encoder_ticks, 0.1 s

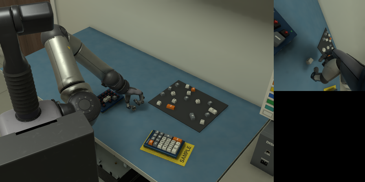R joints 121 -2 -45 122 -24 -4 80, 273 -459 828, -31 -2 -95, 7 -100 0, 12, tips 14 22 90, 15 57 92, 5 37 63, -8 34 56. Torso joints 724. Base. Camera -682 65 1787, 68 -38 -62, -48 -88 1
3424,2022,1535,3440,1778,1998,2954,12,14,22,90,15,57,92,5,37,63,-8,34,56,724,0,0,2048

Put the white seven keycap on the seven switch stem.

3405,2024,1561,3370,1769,1859,2928,12,14,22,90,15,57,92,5,37,62,-8,34,56,724,0,0,2048
